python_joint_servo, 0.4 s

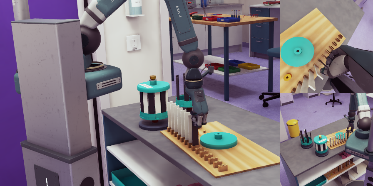R joints 51 38 126 15 69, 324 -264 127, 30 52 -80, -39 -70 -60, 3, tips 15 38 124, 21 54 98, 4 57 103. Torso joints 767. Base. Camera -900 -1119 628, 71 65 -25, 66 -75 -6
arm.servo_j([0.884, 0.667, 2.206, 0.267, 1.202])
arm.gripper.move(0.003)
arm.move_thumb(0.015, 0.038, 0.124)
arm.move_index(0.021, 0.054, 0.098)
arm.move_middle(0.004, 0.057, 0.103)
torso.move(0.767)
base.move(0.000, 0.000, 0.000)

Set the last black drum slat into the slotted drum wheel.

arm.servo_j([0.878, 0.702, 2.197, 0.242, 1.202])
arm.move_index(0.022, 0.054, 0.098)
arm.move_middle(0.004, 0.058, 0.103)
